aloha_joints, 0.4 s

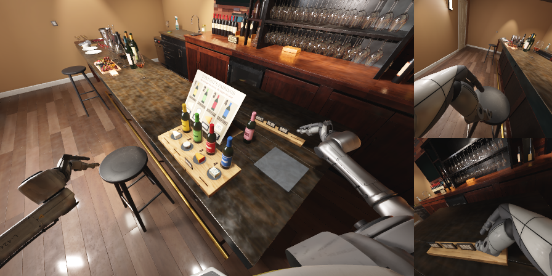R joints -9 55 8 91 33 -28 94, 573 -710 91, 75 33 -58, 40 -92 -2, 8, tips 16 33 134, 17 68 135, 7 47 81, -11 44 72. L joints 21 56 -41 108 5 -51 125, 691 329 87, 51 -49 -70, -70 -72 -1, 29, tips 13 -19 134, 17 -83 136, 7 -47 80, -11 -44 72. Torso joints 931. Base. Head -18 44. Camera 132 -27 634, 68 -23 -69, -31 -95 0
[0.363, 0.981, -0.712, 1.882, 0.095, -0.888, 2.189, 0.28, 0.013, -0.019, 0.134, 0.017, -0.083, 0.136, 0.007, -0.047, 0.080, -0.011, -0.044, 0.072, -0.163, 0.957, 0.144, 1.581, 0.574, -0.496, 1.633, 0.08, 0.016, 0.033, 0.134, 0.017, 0.068, 0.135, 0.007, 0.047, 0.081, -0.011, 0.044, 0.072, 0.931, 0.000, 0.000, 0.000, -0.320, 0.763]

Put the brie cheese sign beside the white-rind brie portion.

[0.365, 0.981, -0.712, 1.882, 0.098, -0.889, 2.188, 0.29, 0.013, -0.019, 0.134, 0.017, -0.083, 0.136, 0.007, -0.047, 0.080, -0.011, -0.044, 0.072, -0.069, 0.893, 0.102, 1.514, 0.512, -0.507, 1.630, 0.06, 0.016, 0.034, 0.134, 0.017, 0.068, 0.135, 0.006, 0.047, 0.080, -0.011, 0.043, 0.072, 0.930, 0.000, 0.000, 0.000, -0.319, 0.763]
